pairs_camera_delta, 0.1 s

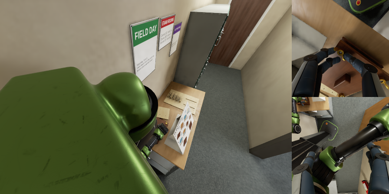R 285 299 -11, 1 69 72, 87 35 -35, 126, tips 0 -75 146, 12 74 147, -12 74 147. L 110 394 935, 23 62 75, -97 8 24, 13, tips 0 17 145, 12 -20 148, -12 -6 143. Base. Head 66 46. Camera 1827, 0 -70 -72

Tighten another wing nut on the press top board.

R: position x=+0 y=+0 z=+0 rotation rx=-0.1 ry=+0.0 rz=+0.0 | L: position x=+1 y=-4 z=-4 rotation rx=+0.0 ry=-4.1 rz=-6.7 grip=+4 thumb thumb_x=+0 thumb_y=+3 thumb_z=+0 index index_x=+0 index_y=-3 index_z=+0 middle middle_x=+0 middle_y=-4 middle_z=+1 | base forward=+0 left=+0 turn_left=+0.0
